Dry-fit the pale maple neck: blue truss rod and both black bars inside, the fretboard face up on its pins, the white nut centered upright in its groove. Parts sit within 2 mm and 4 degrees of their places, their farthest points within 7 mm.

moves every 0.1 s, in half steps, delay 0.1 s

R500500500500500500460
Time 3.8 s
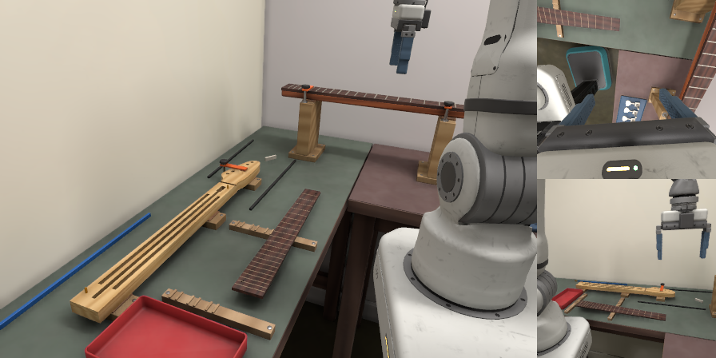C525 R574535469500600499517501599110e574452380

R490504493500498500460
R472512483500494500460
R448520472501486502460
R424528460501480502460
R410534451503478500460
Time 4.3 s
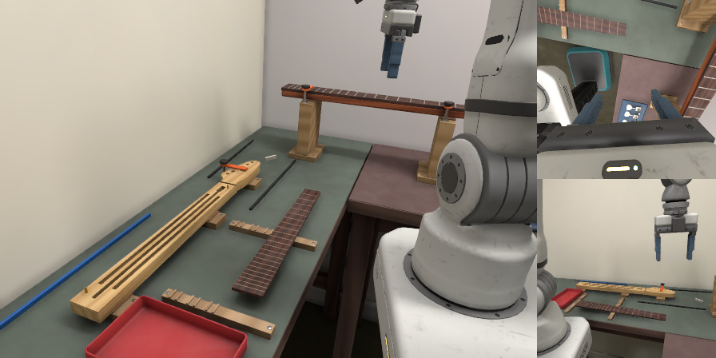C525 R564539463499600500508500600073e572452376

R407536447503476500460
R406538446501476502460
R406538446500476503465
R404538447501476502500
R404538447501476502500
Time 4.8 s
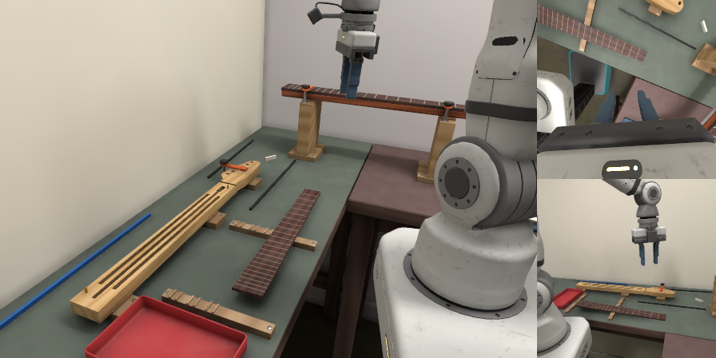C525 R539549449499600502486498599028e570451371

R404538447501476502500
R404538447501476502500
R404538447502476503500
R404538447501476504500
R406538449500476503500
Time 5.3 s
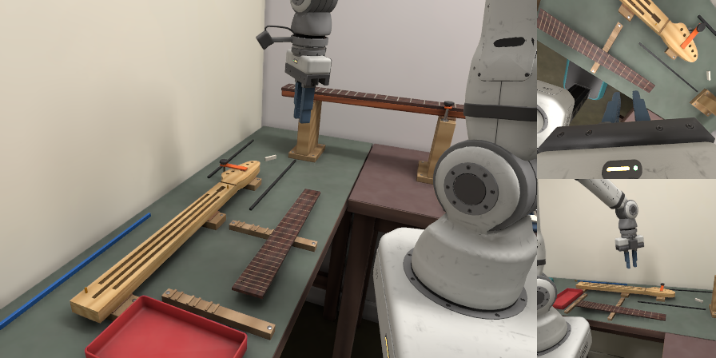C525 R514559435498600503465496594020e564452372

R404540447501476502500
R404538447501476502500
R404538447501476502500
R404538447500476503500
R403540448500476503500
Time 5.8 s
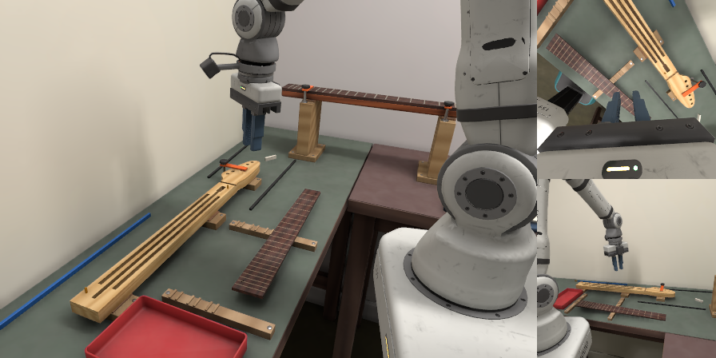C525 R487570420496600503443495582020e551454377

R404540447502476503500
R404538447502476503500
R404538447501476502500
R403538448501476502500
R403540448501476502500
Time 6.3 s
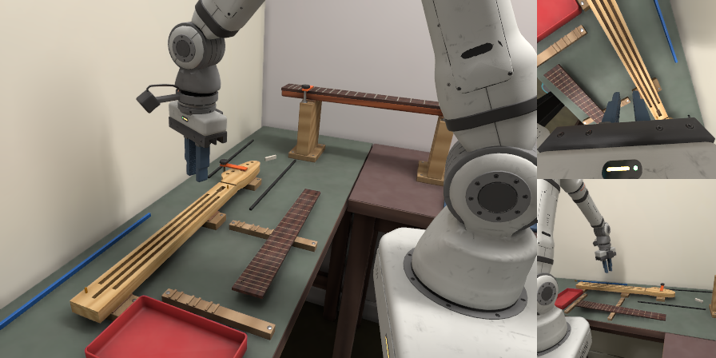C525 R465579407495600505428493569020e532461378

R404540447501476502500
R404540447500476503500
R406540449500474503500
R406542449502470503500
R407544447502468503500
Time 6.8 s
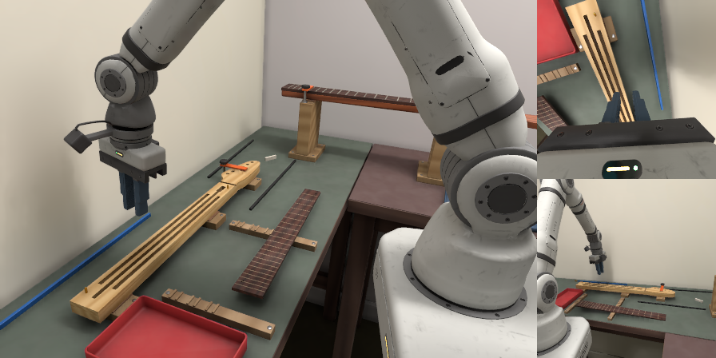C525 R440590393493600504414492550020e513472375

R411550449501474502500
R418554455501482502500
R436552466501490502500
R461546479
R484534492
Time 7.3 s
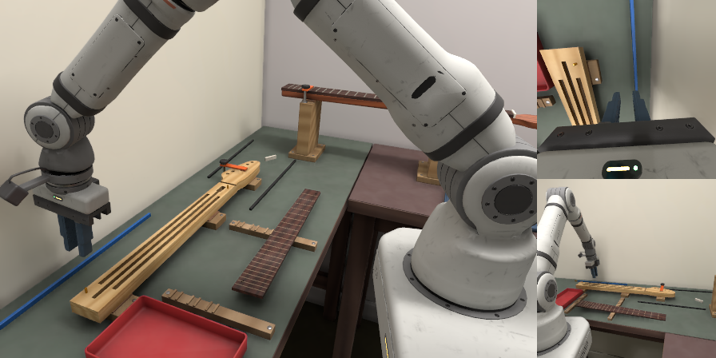C525 R421603383492600504408491537020e497487371

R494520499
R498508501
hold
hold
hold
hold
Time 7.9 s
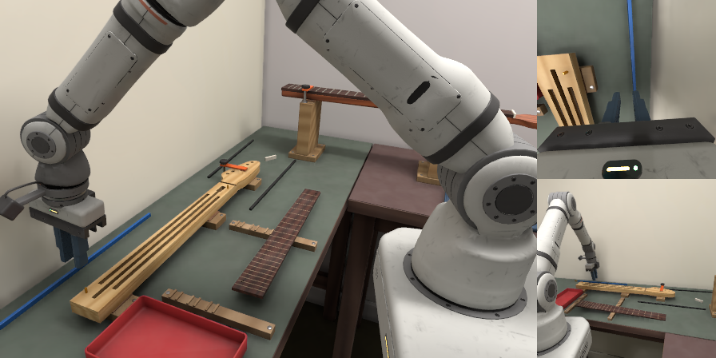C525 R420606383491600504408490537020e496488371

R492508509
R485516517499498498500
R483520518
R487516512
R493514508
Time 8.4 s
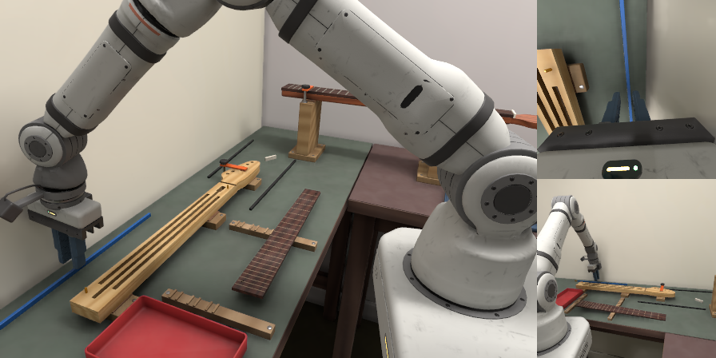C525 R417610386492600503407491536020e493493373

R495516504
R498518501
R498518501
R500514500
R500510500
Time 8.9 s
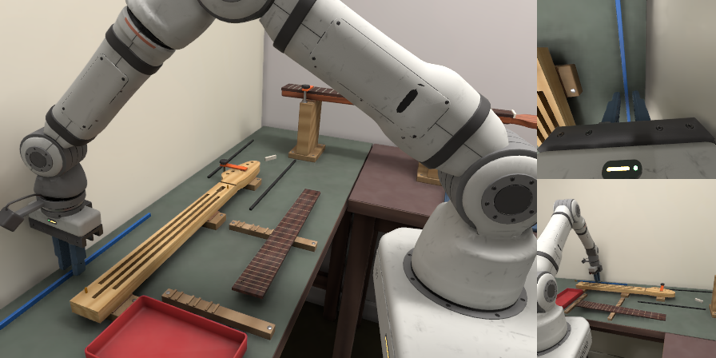C525 R416614387492600504407491536020e491496374

R503506498498500497500
R506504498497500492500
R509500498496500488500
R510498497495500486500
R508498497
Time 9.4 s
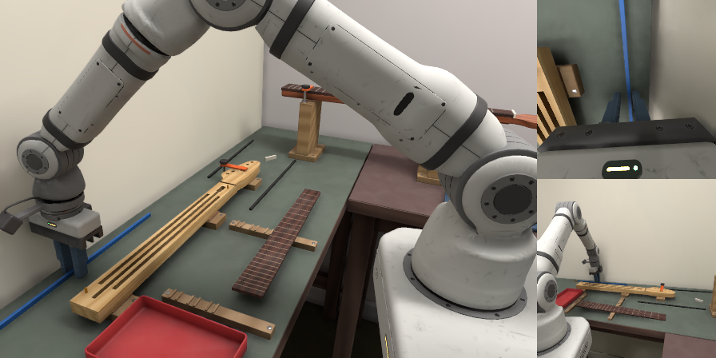C525 R418615386500600500407500536020e489498374

hold
hold
R502500499500500500480
hold
hold
hold
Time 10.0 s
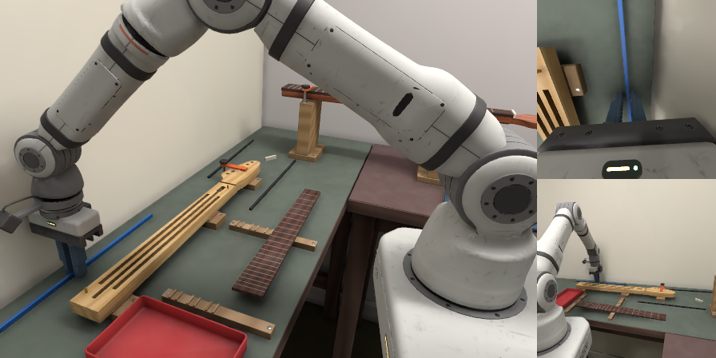C525 R418615386500600500407500537006e489498374

hold
hold
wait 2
R500472500
R503442500500502500500
R508414501500506500500
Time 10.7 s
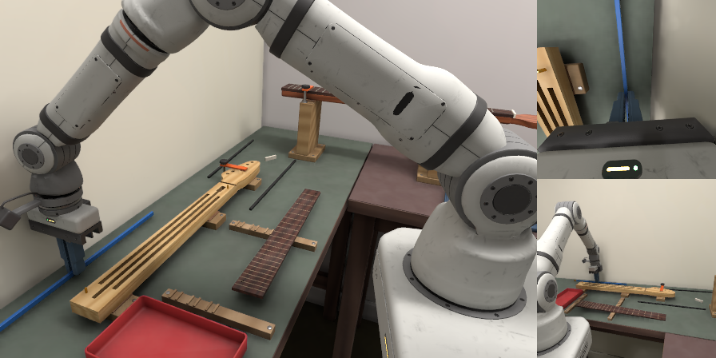C525 R418609386500600500407500537005e491495374

R517410499500512500500
R527434499500524500500
R540466500499536498500
R550486500500542497500
R554494499502544499500
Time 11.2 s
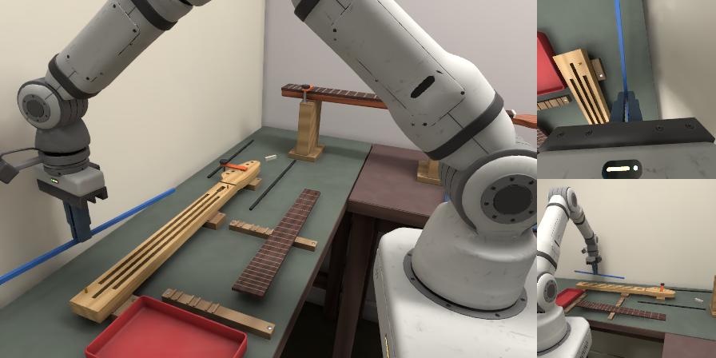C525 R427595386501600500419501559005e501483373

R558498496500544500500
R559498495500546500500
R562498496500546500500
R564498494502544499500
R560500497500544497500
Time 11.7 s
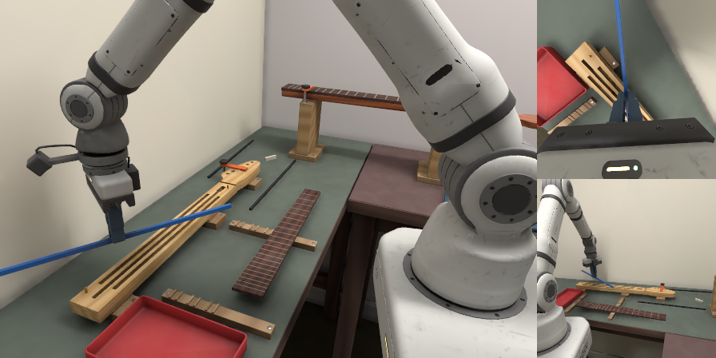C525 R443595384501600500450500587005e510474372

R556500498499546498500
R552498498500546500500
R548498501500544500500
R544498504500544500500
R538500507499546498500
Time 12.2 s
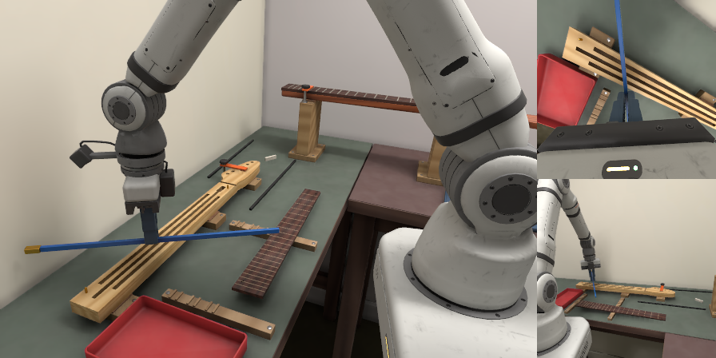C525 R456595385501600500490500600005e517469372

R533498507500544497500
R529498508502544499500
R521500511500544500500
R517500515500546500500
R511500517499546498500
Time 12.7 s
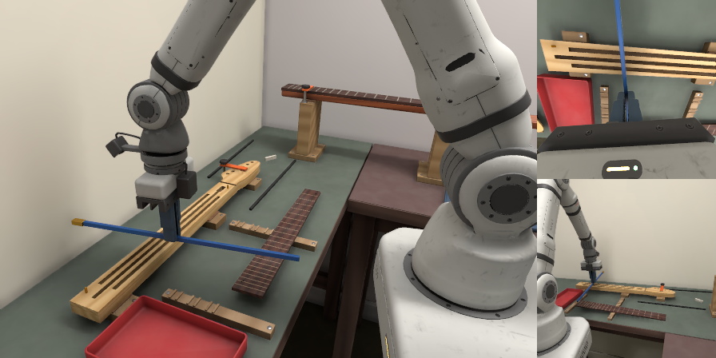C525 R463595387502600499532500595005e521466373

R506498518500544500500
R500498520500544500500
R494500522500544500500
R487500525500546500500
R482500529500546500500
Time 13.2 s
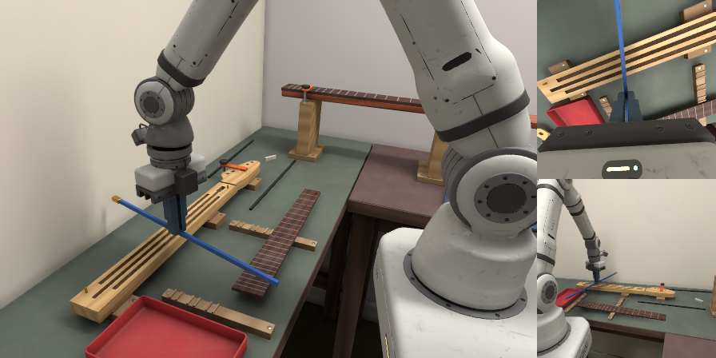C525 R463595393502600499568500573005e520467376

R479498531500544500500
R476498531500544500500
R475500529500544500500
R476500531500544500500
R482498529500546500500
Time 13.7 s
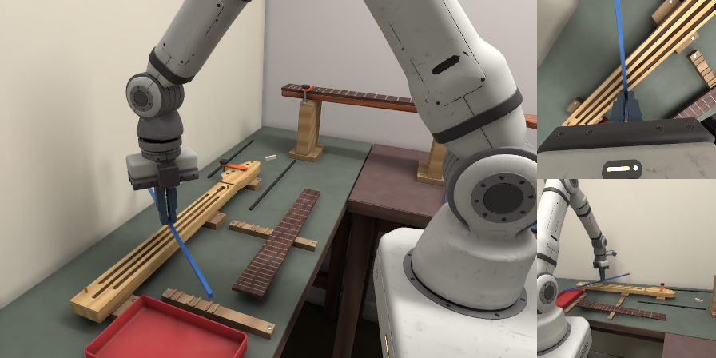C525 R456595401502600498592499540005e517471381

R485498527500546500500
R491498524500544500500
R497500522500544500500
R502500519500546500500
R508500517500546500500
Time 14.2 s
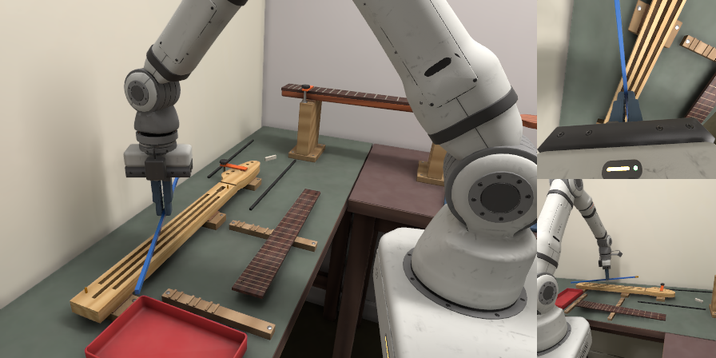C525 R454595407501600497600499498005e515472384

R514500515500544500500
R516504511500542500500
R514512509500534500500
R510522507500524500500
R506524505500514500500
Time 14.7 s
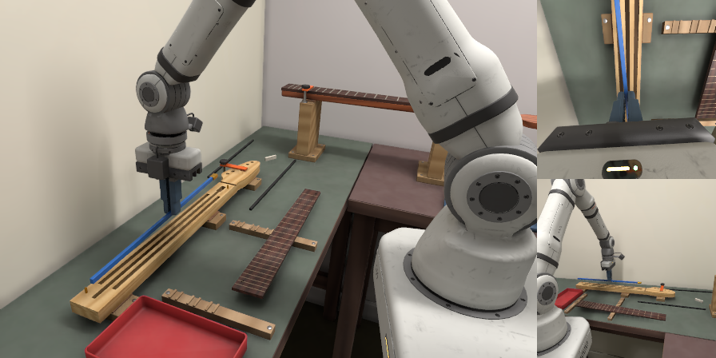C525 R458599410500600497593499463005e516473386

R504518502
R503508500
hold
hold
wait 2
R500506500501502502500
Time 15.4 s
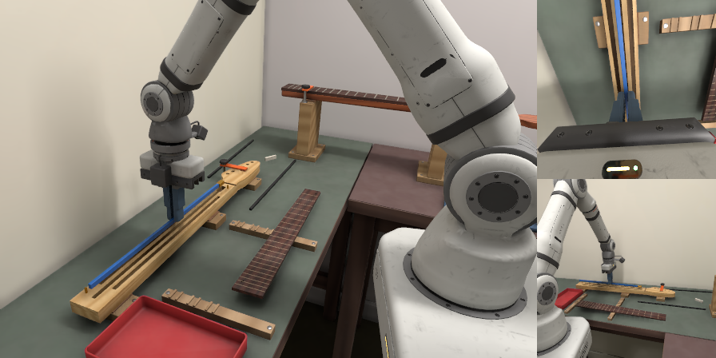C525 R458600410500600497593499462005e515474387

R500514500
R500514500
R500510500
R501504502
R503502500
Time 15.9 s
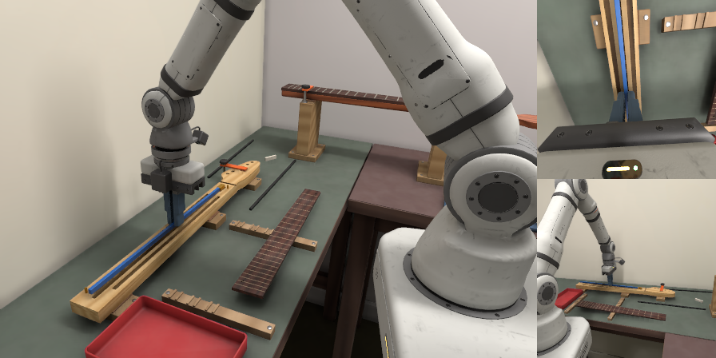C525 R458603411499600498592500462005e514475387

R503500500
R503500500
R502500503
R501504504
R501508504502500499500
R502512503
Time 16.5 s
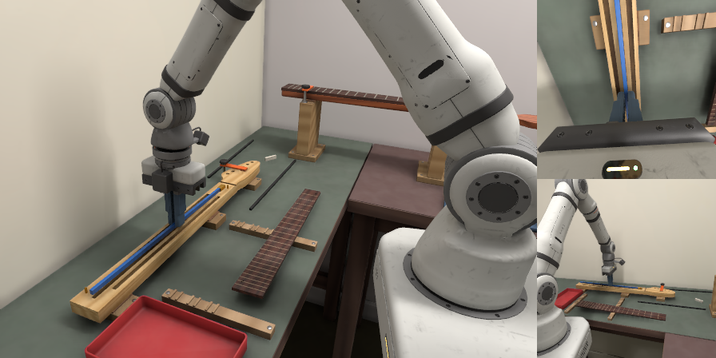C525 R458604411499600498592500462005e513475387

R502512503502500499500
R501510502
R501510502500500500500
hold
hold
R501504502
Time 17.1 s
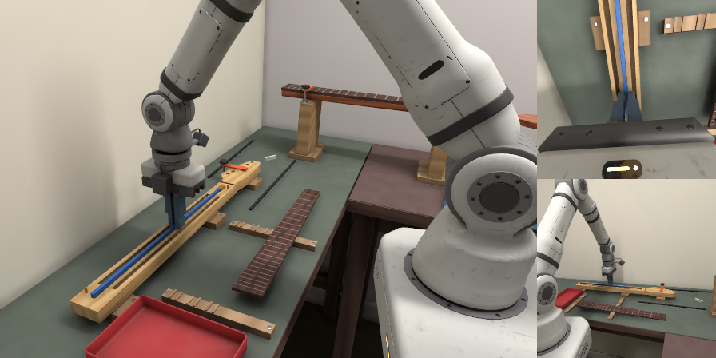C525 R458604411500600500592500462005e513475387

R501502502502500499510
R501500502502500499509
hold
R500500500500500500500
hold
hold
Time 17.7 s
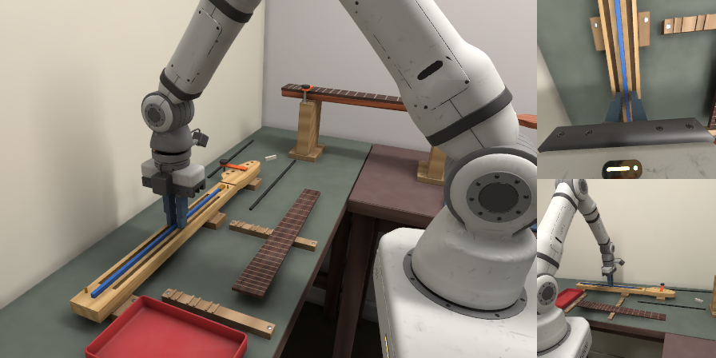C525 R458605411500600500592500462014e513475387

R500492500
R503486500
R512490496
R520498493
R515508493
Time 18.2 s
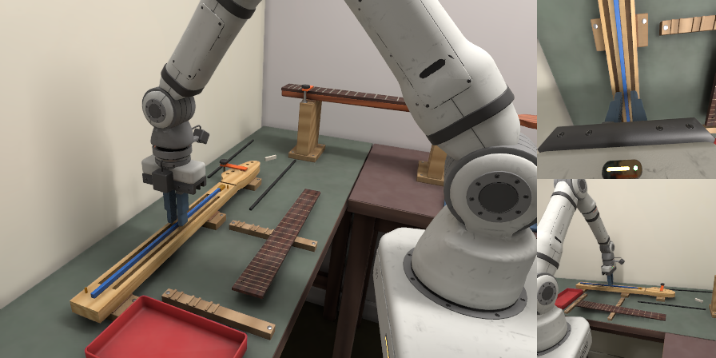C525 R461603410500600500592500462014e515474386

R505514496
R502518499
R502522499
R502524499
R502526499
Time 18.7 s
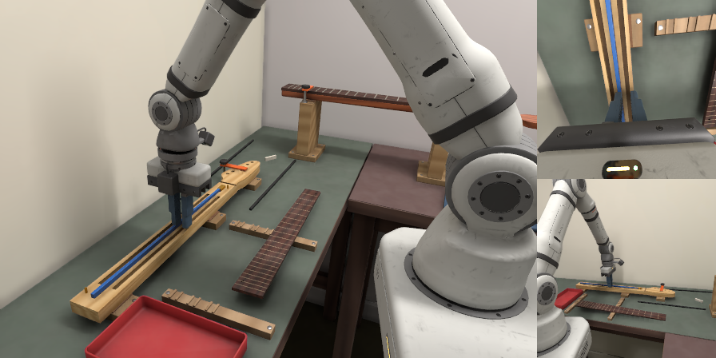C525 R461604410499600500592501462014e515474387

hold
hold
hold
R502528499
R502534499
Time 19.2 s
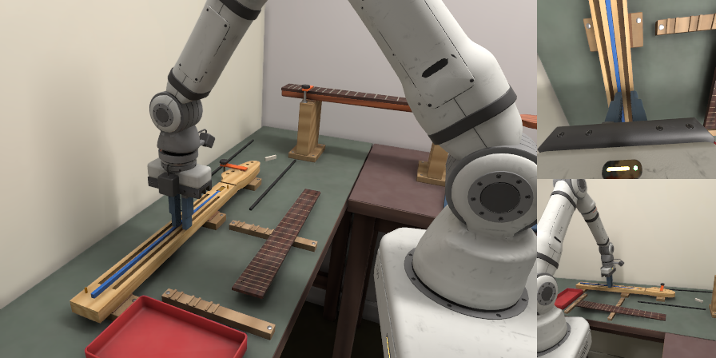C525 R461604410498600500592502462014e515474387

hold
hold
R503540498
R503542498
R502544499
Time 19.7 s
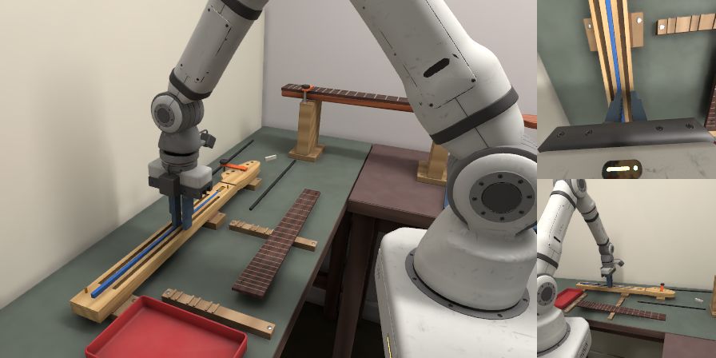C525 R461604410497600500592503462014e515474387

hold
hold
R503538500
R503532500
R504530502
R505530506
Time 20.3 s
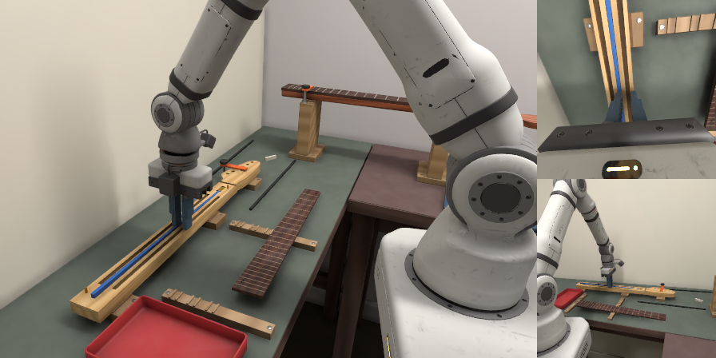C525 R461604410497600500592502462014e515474387

hold
R506530508
hold
hold
R507530512
R508528514
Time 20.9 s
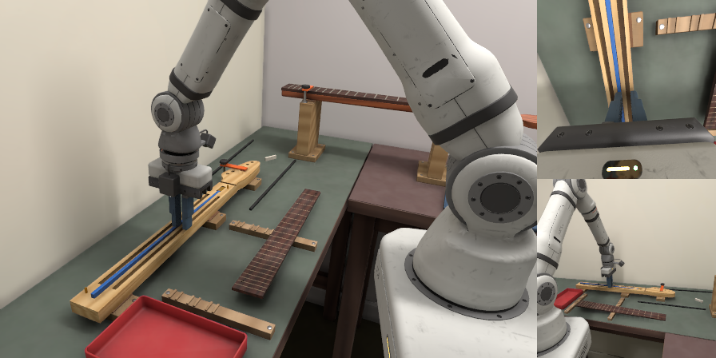C525 R461604410497600499592502462014e515474387

R511528517
R510528520
hold
R510528520
hold
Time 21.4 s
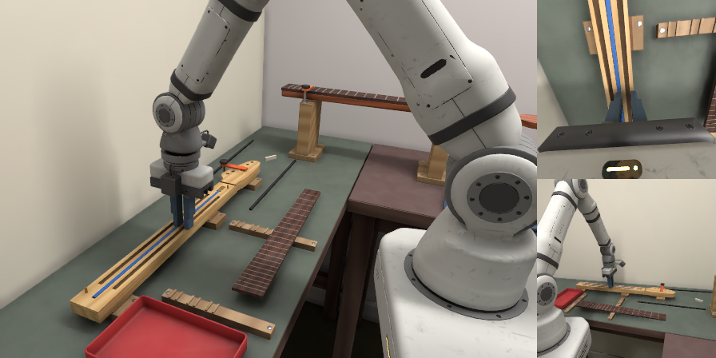C525 R462605411499600499592501462014e515474388

hold
R507502512
R512480519502500496506
R523458537502500499500
R539450558
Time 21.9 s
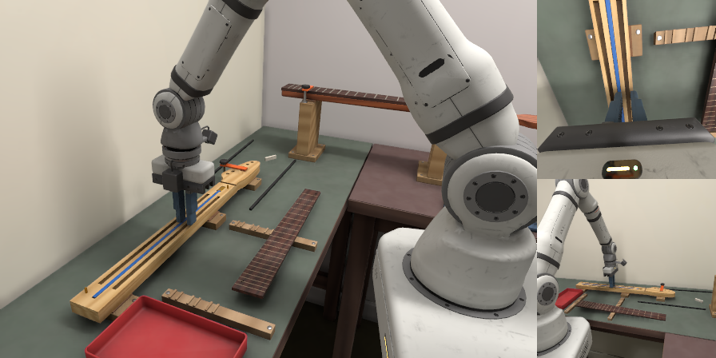C525 R464601415500600499593500462020e518472389

R553468580
R559488591
R560498592
R559498594
R560500595
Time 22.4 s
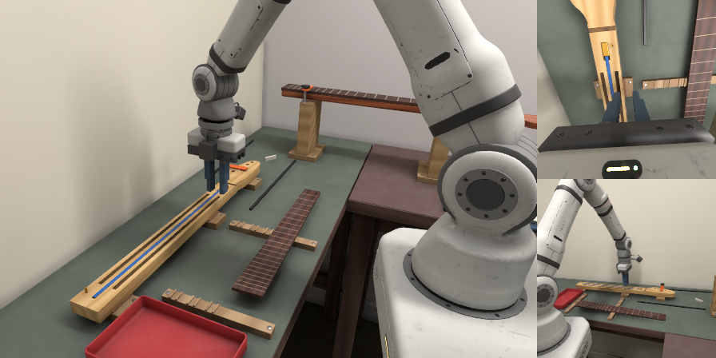C525 R479596438500600499592500462020e528470399

R561502594
R561502594
R561500594
R561500594
R560502592
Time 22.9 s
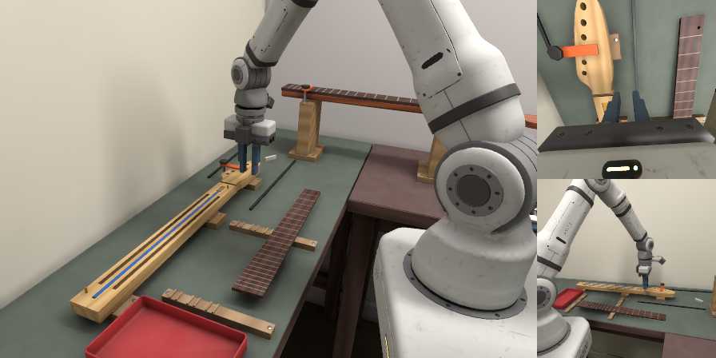C525 R495596463499600499592500462020e535473411

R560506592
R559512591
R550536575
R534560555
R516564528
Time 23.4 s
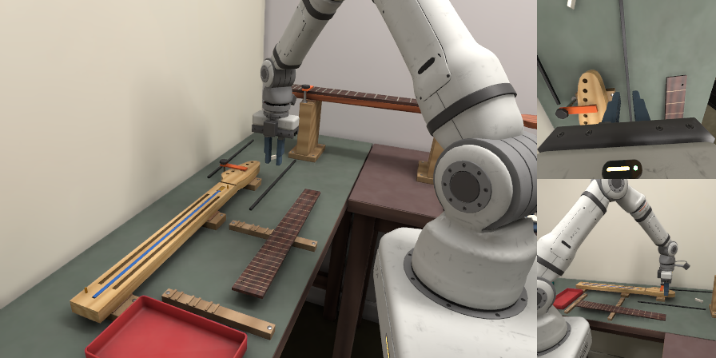C525 R509605485500600499592500462020e540482425

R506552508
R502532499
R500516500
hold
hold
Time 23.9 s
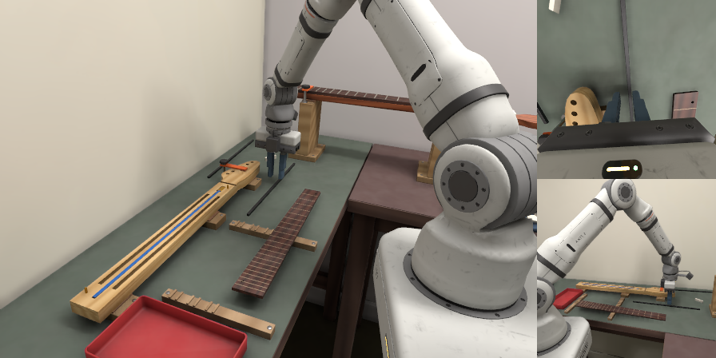C525 R509612485500600499592500462020e539486429

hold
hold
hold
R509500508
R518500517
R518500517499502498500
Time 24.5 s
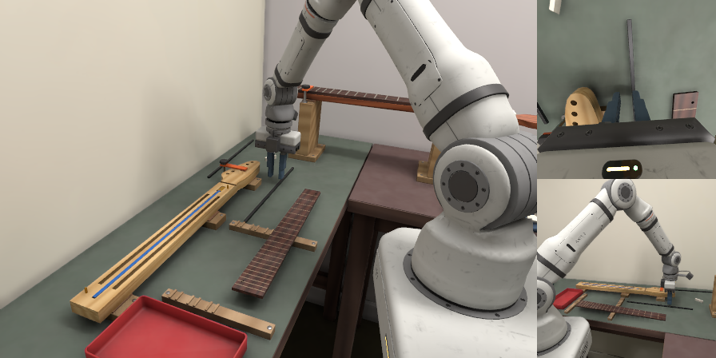C525 R510611486500600499592500462020e540487430

R510500510
hold
hold
hold
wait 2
R505500506
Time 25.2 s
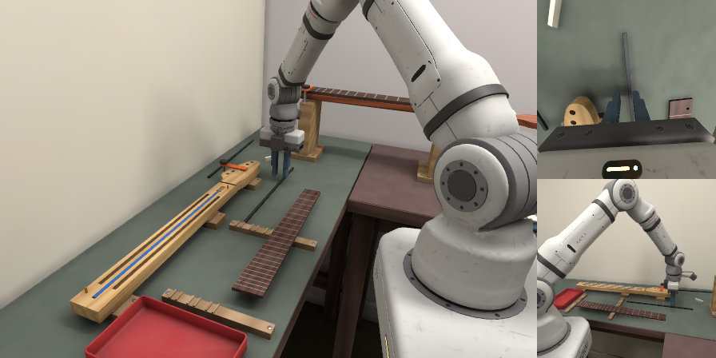C525 R512611488500600499592499461020e540487430

R507500512
R506500511
R505500506
R502500503
hold
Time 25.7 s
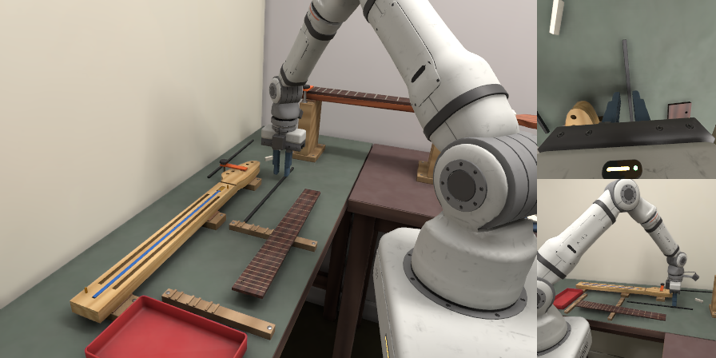C525 R514612490500600499592499461020e541488432

hold
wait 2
R505500504
R511500504
R511500504
R507498502
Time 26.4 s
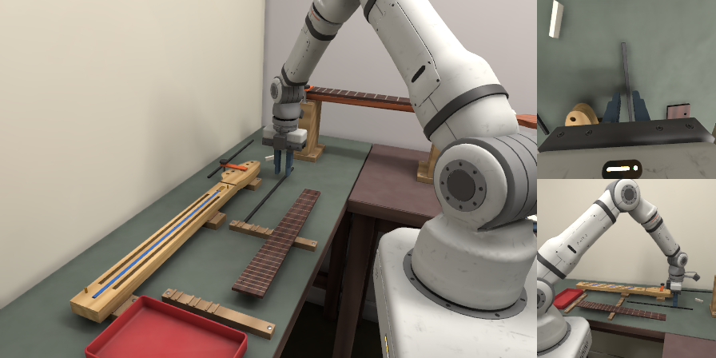C525 R515612491500600499592499461020e542488432

hold
hold
hold
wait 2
R493500488
R487500470
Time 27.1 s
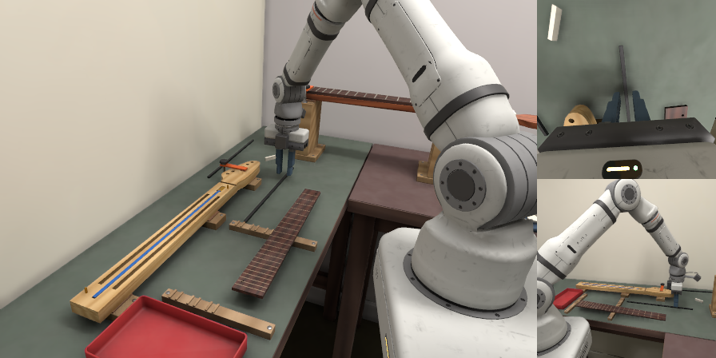C525 R515612491500600499592499461020e542488432

R478500451
R474500439
R472500433
R474498437
R479498453
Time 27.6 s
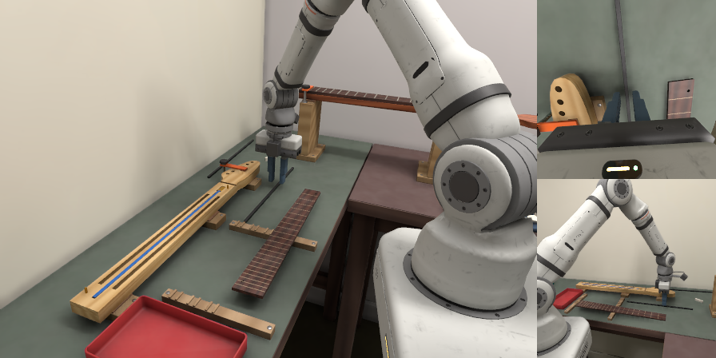C525 R508611474501600499592499461020e538482424

R486500468
R494500482
R496500491
R498500497
hold
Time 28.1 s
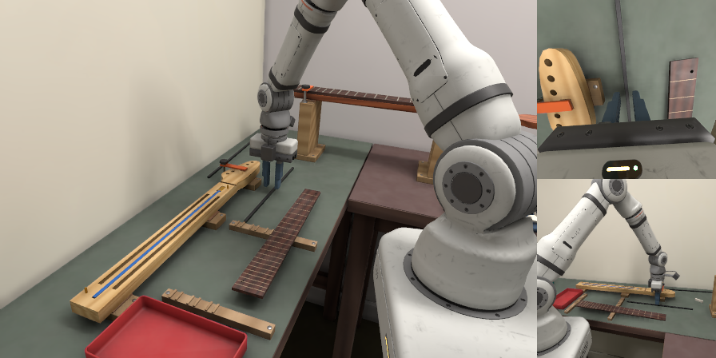C525 R506612471501600499592499461020e536481422

hold
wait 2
R502508499
R503516498
R503518500
R501514502
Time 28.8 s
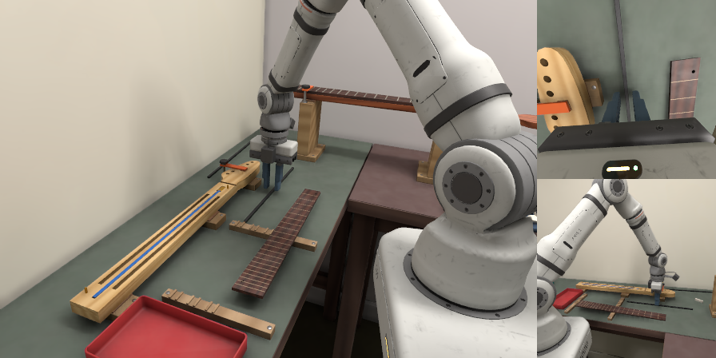C525 R507614470501600499592499461020e536482423

R500506500
hold
R500500500501500502480
R500500500
hold
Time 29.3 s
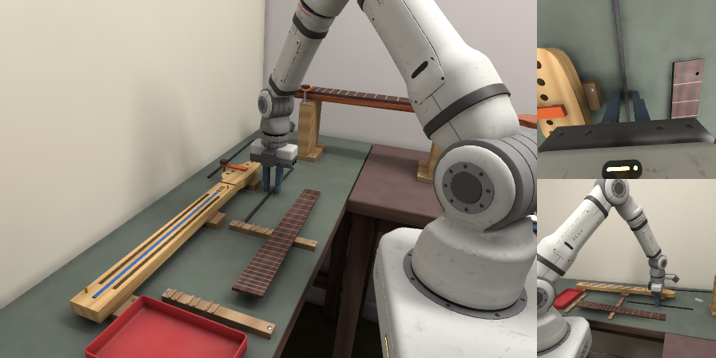C525 R507615470500600499592500461020e536483423

hold
hold
hold
hold
hold
R500480500
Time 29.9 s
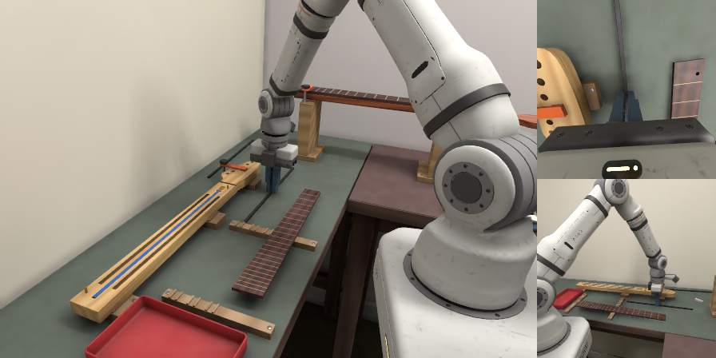C525 R507615470500600499592500461005e536483423

R500458500
R499430498
R494416489
R475426464
R456448438
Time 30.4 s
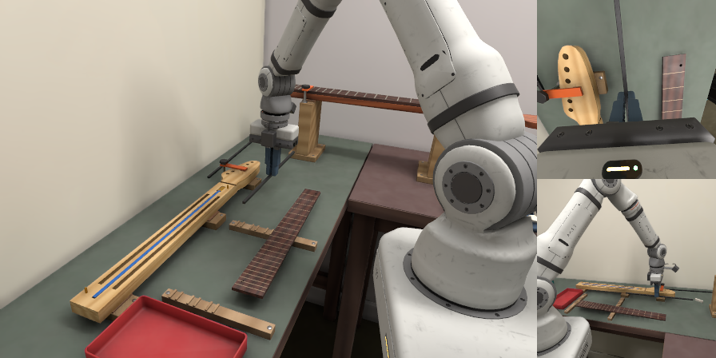C525 R503597465500600500592500461005e539473414

R443474422500500497500
R440490415
R441498412
R439498413501498502500
R439500413
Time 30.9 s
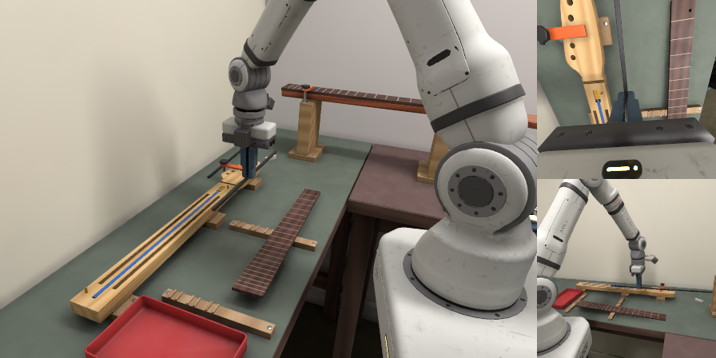C525 R488595443501600501592500462005e533468401

R439500413500500500500
R437500414
R437500414500500500500
R439500413
R439500413500500500500
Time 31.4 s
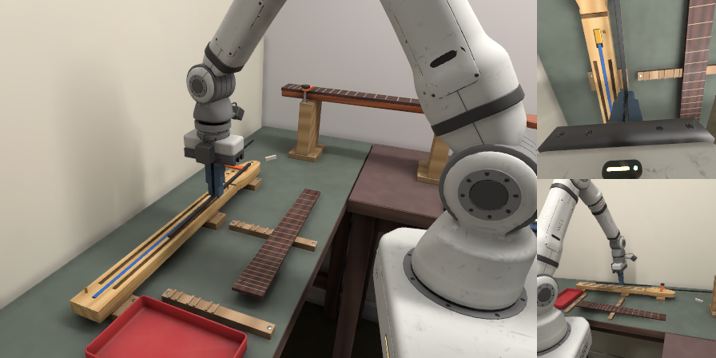C525 R473595422502600502592499462005e525468390

R441504416502500499500
R445510424
R459520443
R475524464
R491520484
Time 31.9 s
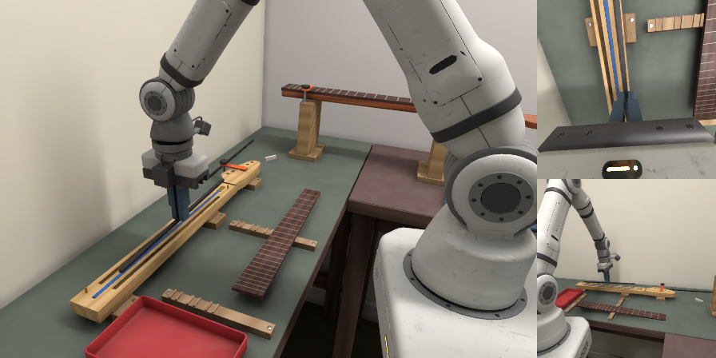C525 R461599405503600503592499462005e517471382

R496514495
hold
hold
hold
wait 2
R502508499501500502500
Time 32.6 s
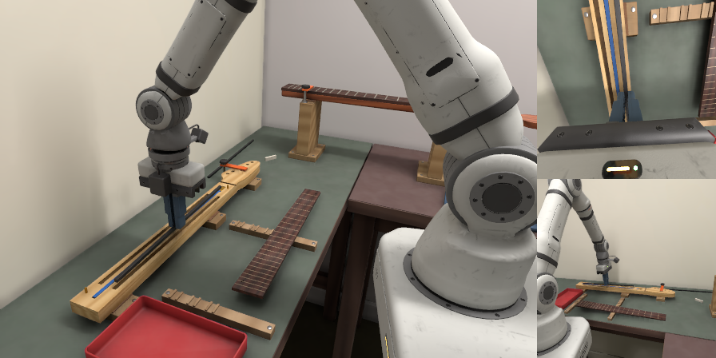C525 R460601405502600503592499462005e515472382

R500514497
R499514498
R499510498
R497504500
R497502500
